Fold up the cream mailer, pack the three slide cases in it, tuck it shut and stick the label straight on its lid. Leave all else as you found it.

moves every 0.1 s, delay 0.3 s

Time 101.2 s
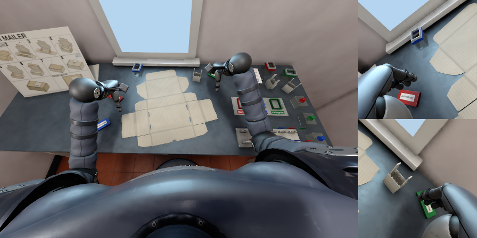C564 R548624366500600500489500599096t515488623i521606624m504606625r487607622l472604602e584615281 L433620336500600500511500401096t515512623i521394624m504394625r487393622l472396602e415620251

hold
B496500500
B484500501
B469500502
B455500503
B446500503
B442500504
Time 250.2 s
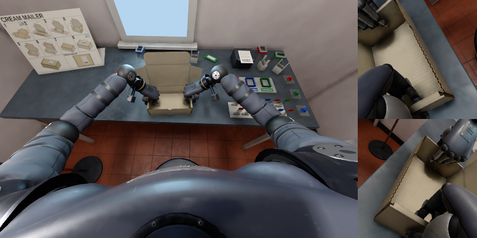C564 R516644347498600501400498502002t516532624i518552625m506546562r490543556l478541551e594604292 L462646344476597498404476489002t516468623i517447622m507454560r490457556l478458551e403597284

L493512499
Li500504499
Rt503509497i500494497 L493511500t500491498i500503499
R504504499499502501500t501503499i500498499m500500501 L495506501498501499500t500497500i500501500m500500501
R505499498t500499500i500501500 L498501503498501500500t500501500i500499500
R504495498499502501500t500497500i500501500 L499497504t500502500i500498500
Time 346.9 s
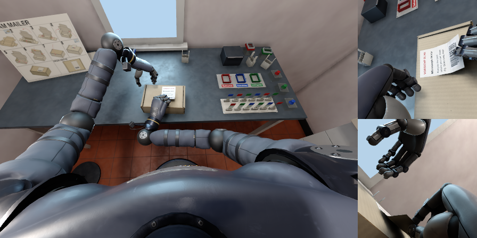C564 R485632343545552573502418557000t515542624i516555625m507544568r490542560l478540555e543618284 L460623362487598488411483458057t515489624i521417625m504417625r487417622l473415609e415596292

L530509494501500499500
L536512492
L533514491
L527516491
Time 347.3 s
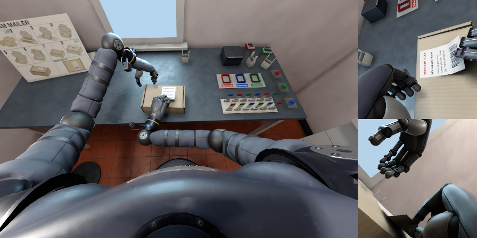C564 R485633342545552573502418557000t515542624i516555625m507544568r490542560l478540555e543618284 L465624361488598488411484458057t515489624i521417625m504417625r487417622l473415609e418598292

L520517491
L510514495
L504509498
L500507500
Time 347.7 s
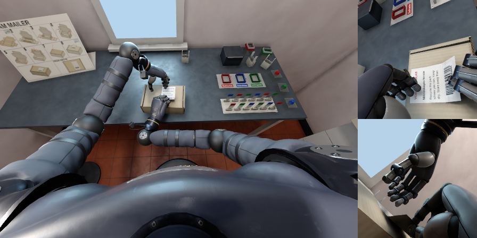C564 R485633342545552573502418557000t515542624i516555625m507544568r490542560l478540555e542618284 L477630357488599488411484457057t515489624i521417625m504417625r487417622l473415609e423602290

L499506500
L499504500
L499503500500499500500m500499501
hold
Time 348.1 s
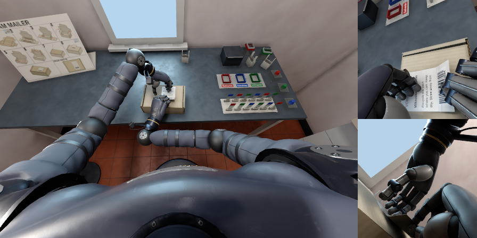C564 R485633342545552573502418557000t515542624i516555625m507544568r490542560l478540555e542618284 L479634357488599488411484457057t515489624i521417625m504417625r487417622l473415609e424603289

hold
Li500499500m500498501
R500500500 L499505499i500498500
L499507499m500497501
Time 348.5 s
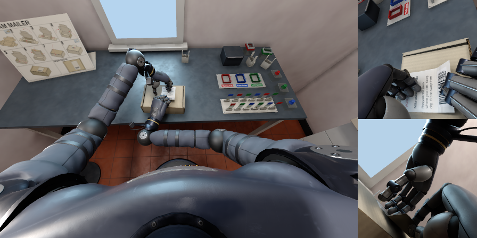C564 R485633343545552573502418557000t515542624i516555625m507544568r490542560l478540555e542618284 L479634357489599489411486457056t515489624i521418625m504418625r487417622l473415609e424604289

hold
L498508499
Li501497501m500496502
hold
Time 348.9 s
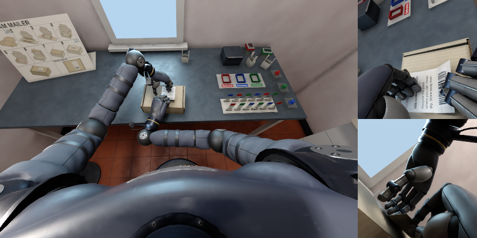C564 R485633343545552573502418557000t515542624i516555625m507544568r490542560l478540555e542618284 L479634357490599490411486457056t515489624i521418625m504419625r487417622l473415609e424604289

Lm500495502
Li500496500
L499509499
Lm500494502
Rt500502499i500498499
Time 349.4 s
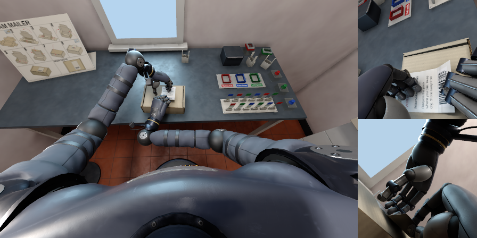C564 R485633343545552573502418557000t515542624i516555625m507544568r490542560l478540555e542618284 L479634357490599490411487456056t515489624i521418626m504419625r487417622l473415609e424604288

R500499501t500501500i500499500 Li500495500
R500498500t500499500i500501500 Lm500493502
R500497499t500498500i500502500
R500497499t500497500i500504500 Lm499492502
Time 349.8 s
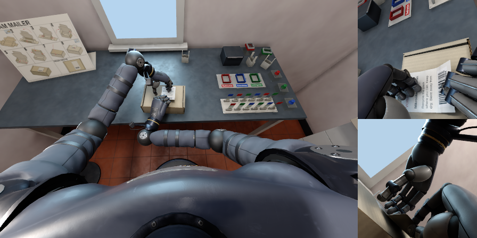C564 R485633343545552573502418557000t515542624i516555625m507544568r490542560l478540555e543618284 L479634357490599490411487456056t515489624i521418625m504419625r487417622l473415609e424604289

R500497499t499496499i499505500
R499497499t499489499i499508500m500500502r500500502l500500502 Li500495500
R499497499t498489499r500498503
Rt497490499i499504501m500500502r500499504 Li501494500m499491501
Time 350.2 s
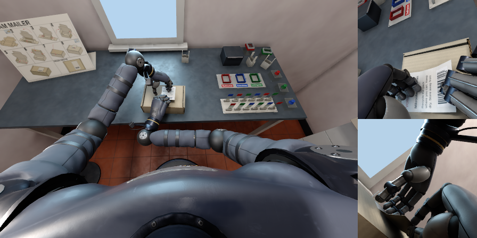C564 R485631342545552573502418557000t516538625i516557625m507544568r490542560l478540555e543618284 L479634357491599490411487456056t515489624i521418625m504419625r487417622l473415609e424604288

Rt497494499m500500502r500499503l500500502
Rt496496499i500501500m499500502 Lm499490502
Rt496498500m499500502r500500502
Rt496500500m500500502l501499501
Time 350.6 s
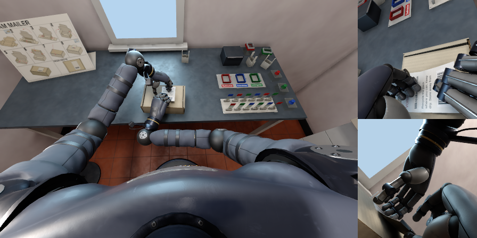C564 R485631342545552573502418557012t517527624i515564625m507544571r490540564l478540557e543618284 L479634357490599490411487457057t515489624i521417625m504419625r487417622l473415609e423604288

R500500499t500503500m500500502l501499501 Li500499500m499490502
R500500499t501504500
R500499498 L499509500i500501500
R500499497t501502501
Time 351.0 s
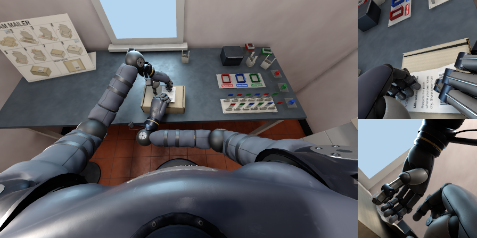C564 R485630342545552573502418557015t513524624i516565625m506543573r490540566l478540559e543618285 L479634357490599490411487456059t515489624i522413625m504418625r487417622l473415609e423604289

R500499496 Li499502500
R500499495 Li499503501m500489503
R500498494
R500498493 Li500504501
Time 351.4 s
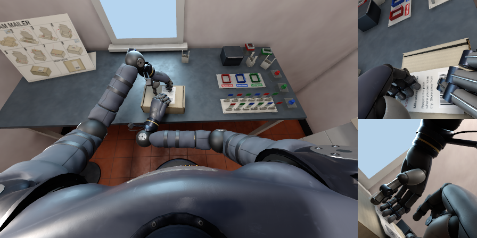C564 R485630340545552573502418557011t514528624i515565625m506543574r490540566l479539559e543618284 L479634357490599490411487456058t515489624i522414625m504418625r487417622l473415609e423604289

R500499492
R500499491 Li499504500m500488502
R500499494 Li499505500
R500500498 Li499505499m500487502
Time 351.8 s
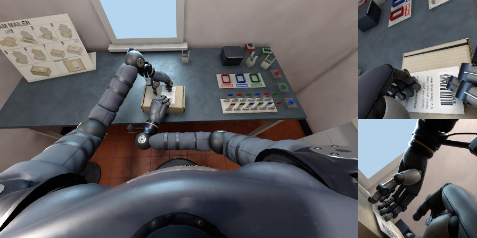C564 R484629337545552573502418557011t515528625i515565625m506543574r490540566l479539559e543619283 L479634357490599490411487456058t515489624i521415626m504418625r487417622l473415609e424604289

hold
Li500500499m500487502
Li501498500
hold
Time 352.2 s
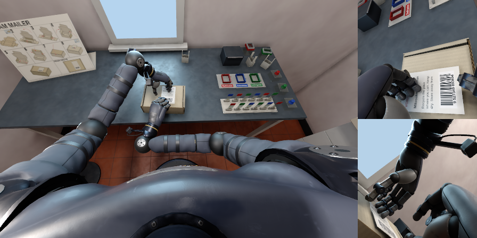C564 R484628334545552573502418557011t515528625i515565625m506543574r490540566l479539559e543619282 L479634357490599491411487456055t515489624i520420625m504418625r487417622l473415609e424604289

R500501502 Li500498500m500487502
R500501503 Li500499500
Lm500486502
hold
Lm499486502
hold
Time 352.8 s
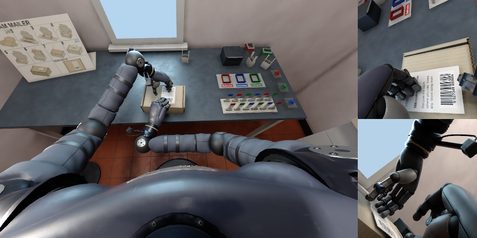C564 R484628334545552573502418557011t515528625i515565625m506543574r490540566l479539559e543619282 L479634357490599491411487456057t515489624i521417625m504418625r487417622l473415609e424604289

R504501503498498501500
R512501505494493504500e525505498
R520500506492489506500e540508493
R524499507491487507500e546507488
R523499508491486507500e547503489
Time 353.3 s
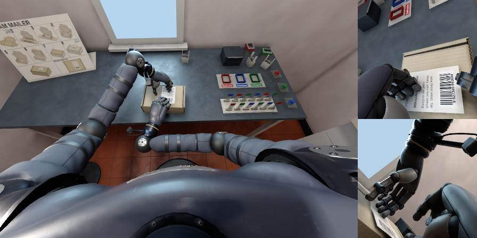C564 R486628335540556573502420560011t515528625i516565625m506543574r490540566l479539559e548620282 L479634357490599491411487456057t515489624i521417625m504417625r487417622l473415609e424604289

R522499508491486507500 Lm500486502
R522501509492486507500
R523505510492487507500
R520511511492489506500
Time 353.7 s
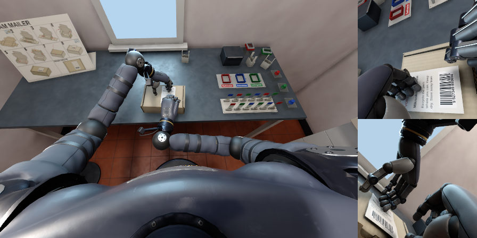C564 R494628337522567571497428569011t515528625i516565625m506543574r490540566l479539559e562622278 L479634357490599491411487456057t515489624i521417625m504417625r487417622l473415609e423604289

R511518511495493504500 Lm500486503
R504519510
R501513506
hold
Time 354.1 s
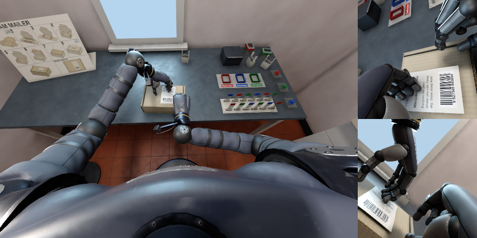C564 R502633341502576565491436576011t515528625i515565625m506543574r490540566l479539559e583617279 L479634357490599491411487456057t515489624i521417625m504417625r487417622l473415609e423604289

Lm500486502
Rt501493501
L500510498
Rt501491502 L499511493497501502500
Rt501490502 L500511490
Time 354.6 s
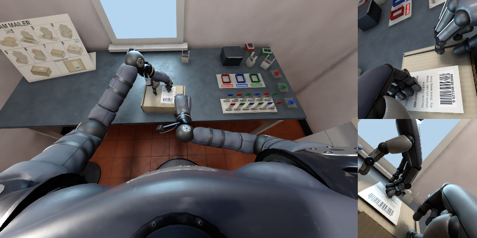C564 R502635342502576565490435576006t515534623i516565625m506543574r490540566l479539559e584617278 L479634358490599491411487456057t515489624i521417625m504417625r487417622l473415609e423604289

L503512490m502489502
Rt501489502 L504512490
Rt501488503 L503512488m503492502
Rt501488503 L501512487m503494502
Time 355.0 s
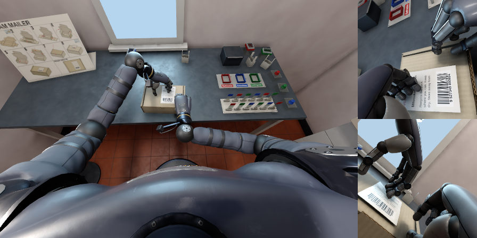C564 R502635342502576565490435576006t515533623i516565625m506543574r490540566l479539559e584617278 L479634356490599492411487456059t515489624i521417625m502413625r487417622l473415609e423605287

R500505503t501487503 L499511486
L498512486m504498503
Rt501487502 L498512485496502502500m504500503
Rt501486502 L498512485m505502502
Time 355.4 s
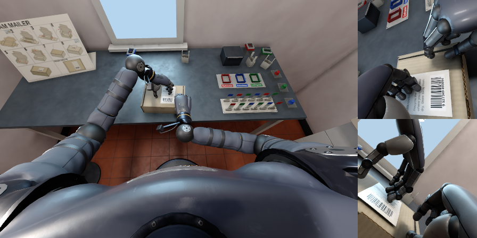C564 R502634342501576565491435576007t515532624i516565625m506543574r490540566l479539559e584617278 L480634352490599492411488456061t515489624i521417625m502410625r487417622l473415609e421607285

L498511484m504505502
L498511484m504506502
Rt501486502 L497511485m503507502
Rt501485502 L497511486m502507501
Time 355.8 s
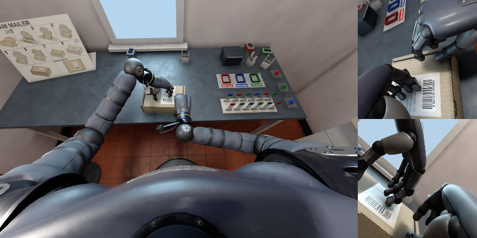C564 R502634342501576565491435576008t515531624i516565625m506543574r490540566l479539559e584617279 L480634347491599493411489457061t515489624i521417625m504408626r487417622l473415609e419609281

L497511488m501507501
Rt501485503 L497511491m501506500
Rt501484503
Lm500504501
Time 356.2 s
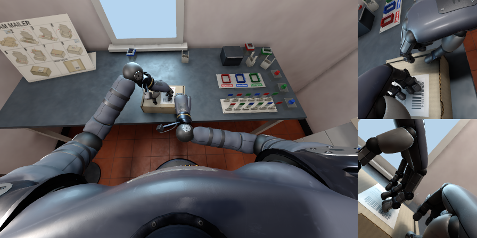C564 R502634342501576565491435576009t515531624i516565625m506543574r490540566l479539559e584617278 L480635342491599492410488457058t515489624i521417625m505415626r487417622l473415609e418610278

L497510498
Lm500502501
Rt501483502 L496511499m500502501
Lm500501501
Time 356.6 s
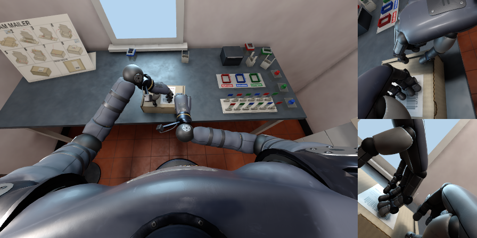C564 R502634342501576565491435576009t515530625i516565625m506543574r490540566l479539559e584617279 L480635340491599492410488457057t515489624i521417625m505418625r487417622l473415609e417611278

hold
Lm499500502
Rt501482501
hold
L495510502m500499502
L496509507
L496509513
Rt500482502 L496510518m498496503
L496510519
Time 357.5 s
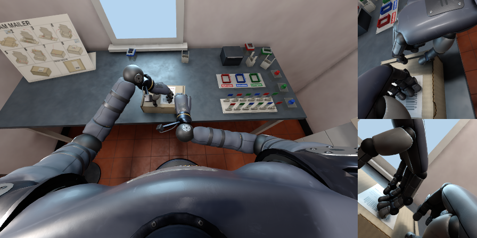C564 R502634343501576565491435576010t515530624i515565625m506543574r490540566l479539559e584617279 L480635340491599491410488458056t515489624i521417625m505419625r487417622l473415609e417611278

R500507501 L497510520i499497501m498491503
L498511521i499496501m498489503
L498511522i499495501m498487503
L497511521i499493500m498486502
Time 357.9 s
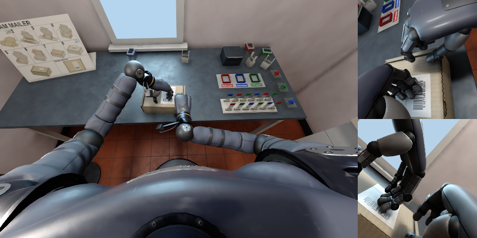C564 R502634343502576565491435575010t515530624i516565625m506543574r490540566l479539559e584617279 L480635347490599490410487458052t515489624i522420625m505425625r487417622l473415609e420608283

L497511520m498485502
L498511518i498492500m498484502
L498511517m498484502
L498511515i499494500m498484503r500499500
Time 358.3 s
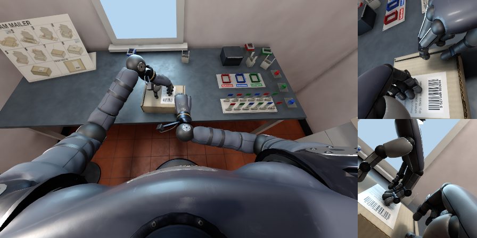C564 R502634343502575566491435575010t515530624i515565625m506543574r490540566l479539559e584617279 L481635354491599490410487458053t515489624i521420625m504422625r488417621l473415609e423605288

L497511512m498485503
L497511509m498485503
L497511506
L497510504m498485503
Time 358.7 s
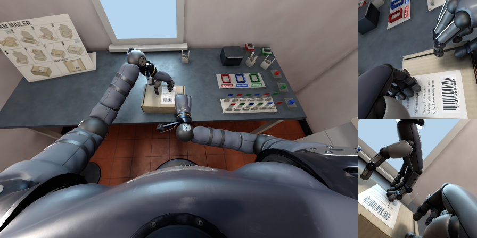C564 R502634343502575566491435575010t515530624i515565625m506543574r490540566l479539559e584617279 L481635360491599491410488458057t515489624i520416625m504419624r488417622l473415609e425603292

Li500499500
Li501502500
Rt500482503 Li501504500
Lm499488502
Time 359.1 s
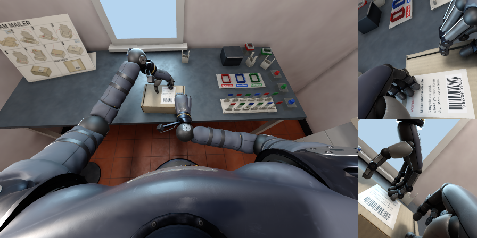C564 R502634343501576566491435575010t515530624i516565625m506543574r490540566l479539559e584617279 L481634361490599491410488458060t515489624i520413625m504417625r488416622l473415609e426602292

hold
Li500501500m500491502
R501500503t500473500i500507500 L496504500497499502500t500503500i500498500m500490502r500497500l500497500
R505480506498499499500t500462498i499516500e506493510 L492485498497498502500
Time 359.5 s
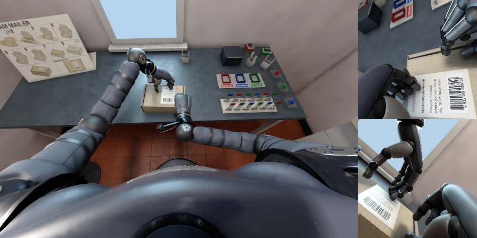C564 R502634343501576566491435575010t515530625i515565625m506543574r490540566l479539559e584617279 L481634361491599492410488458060t515489624i521416625m503413625r488416622l473415609e426602292

R512465512496496499500t500457495i500519500e516485518 L484470494499496500500r500498500
R524462521493492499500t500475495e531474521 L472465487503493497500t500501500m500505499
R532466527491490499500t499506500e543464520 L461472480505491495500m501510498
R535469531490489499500t501517502i500502500 L456476478506491494500m501510498
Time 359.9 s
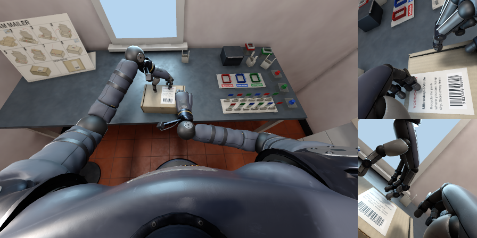C564 R505626344500578563488438577050t516496624i515579625m506544574r490540566l479539559e587613281 L478628359491599490411487455068t515492624i521415625m503403627r488414622l472412609e423601290

R535471532489488500500t501517502 L456478479507490494500
R536472533489488500500t500509501 L456479479506490494500
R531475527491490500500t499504500 L456479478506490494500m500501500
R517486514 L456479478506490494500
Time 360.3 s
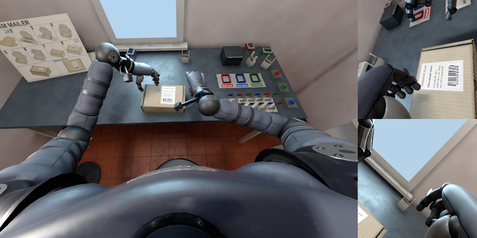C564 R517614355494585552477448582048t516502624i515585625m506544574r490540566l479539559e601601288 L463618352499600498417498445064t515492624i521415625m504413625r488414622l472412609e411604282

L456479478506490494500e476501461
R499501499499500500500 L456479479506491494500
L464483482505492495500
R500501500 L481491490503496497500
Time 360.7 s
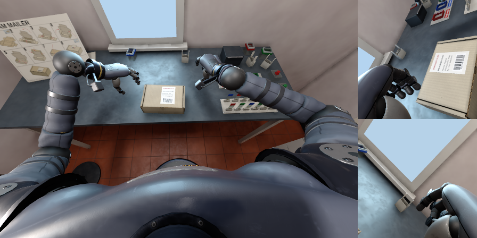C564 R527606364488590543467456584042t515508624i515585625m506544574r490540566l479539559e614585291 L444608343507599508427511433063t515492624i521415625m504414625r488414622l472412609e397605266

hold
hold
hold
L500500500
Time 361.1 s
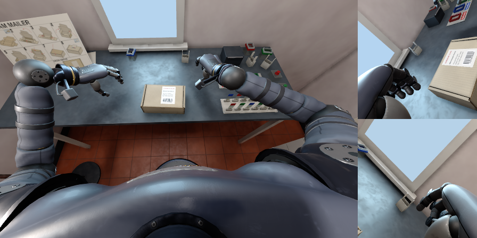C564 R527606364488590542467457584042t515508624i515585625m506544574r490540566l479539559e615585291 L432602338513598516434520428063t515492624i521415625m504414625r488414622l472412609e390604252

hold
R500500498
R500500498 L500500500
hold
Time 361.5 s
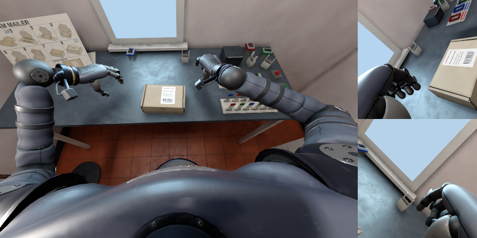C564 R526606364488590542467457584042t515508624i515585625m506544574r490540566l479539559e614585291 L432602338513598516434520428063t515492624i521415625m504414625r488414622l472412609e390604252

hold
hold
hold
L500500500
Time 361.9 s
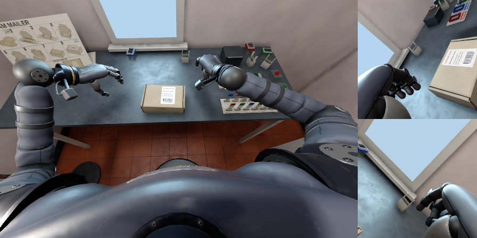C564 R526606363488590542467457584042t515508624i515585625m506544574r490540566l479539559e614585291 L432602338513598515434520428063t515492624i521415625m504414625r488414622l472412609e390604252

hold
hold
hold
hold
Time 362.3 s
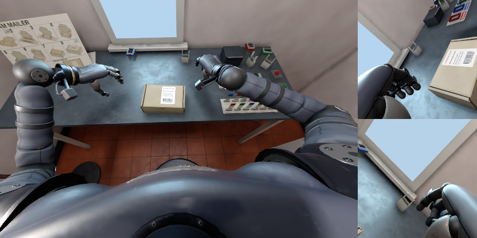C564 R526606363488590542467457584042t515508624i515585625m506544574r490540566l479539559e614585291 L432602338513598515434520428063t515492624i521415625m504414625r488414622l472412609e390604252

hold
hold
hold
hold
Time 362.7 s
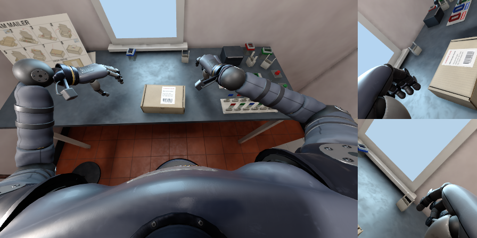C564 R526606363488590542467457584042t515508624i515585625m506544574r490540566l479539559e614585291 L432602338513598515434520428063t515492624i521415625m504414625r488414622l472412609e390604252

done
